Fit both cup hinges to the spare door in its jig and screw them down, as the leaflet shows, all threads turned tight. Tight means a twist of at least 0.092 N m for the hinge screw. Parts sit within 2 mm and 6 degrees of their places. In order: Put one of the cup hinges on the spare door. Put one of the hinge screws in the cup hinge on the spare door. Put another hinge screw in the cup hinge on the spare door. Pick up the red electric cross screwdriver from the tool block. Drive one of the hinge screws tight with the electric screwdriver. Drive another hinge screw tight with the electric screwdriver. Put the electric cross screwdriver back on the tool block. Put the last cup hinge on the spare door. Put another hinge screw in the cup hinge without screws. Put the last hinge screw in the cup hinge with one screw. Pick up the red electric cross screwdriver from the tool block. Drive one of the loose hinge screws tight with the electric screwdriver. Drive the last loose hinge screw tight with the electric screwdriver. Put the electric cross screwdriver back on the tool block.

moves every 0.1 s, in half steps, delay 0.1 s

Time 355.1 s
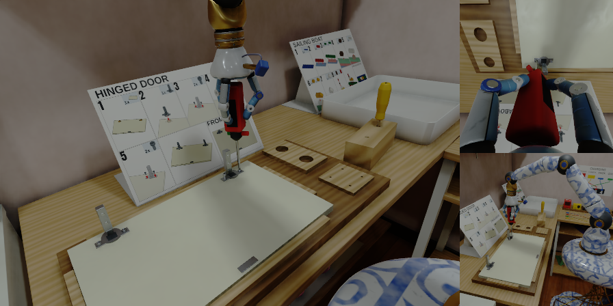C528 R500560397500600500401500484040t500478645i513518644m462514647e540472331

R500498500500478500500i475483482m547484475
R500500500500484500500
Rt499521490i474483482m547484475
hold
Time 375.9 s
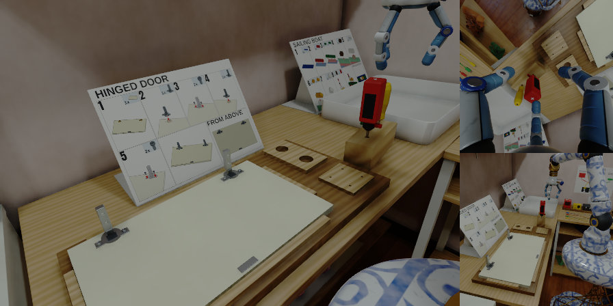C528 R582534392499600500413500549081t500452646i542524646m458524646e568457313

R498498495
hold
hold
hold
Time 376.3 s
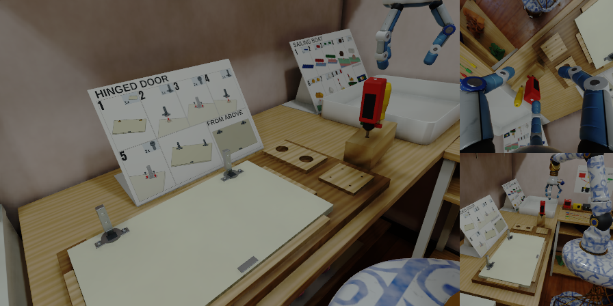C528 R582534391499600499413500549081t500452646i542524646m458524646e568457313

hold
hold
hold
hold
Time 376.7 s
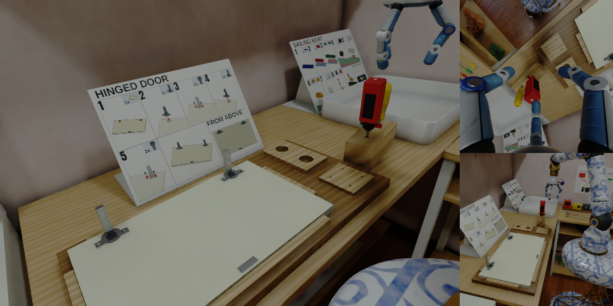C528 R582534391499600499413500549081t500452646i542524646m458524646e568457313

hold
hold
hold
hold
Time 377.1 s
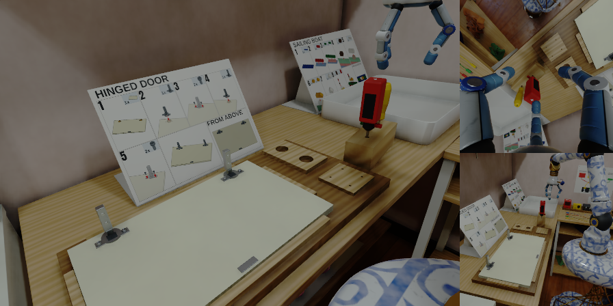C528 R582534391499600499413500549081t500452646i542524646m458524646e568457313

done
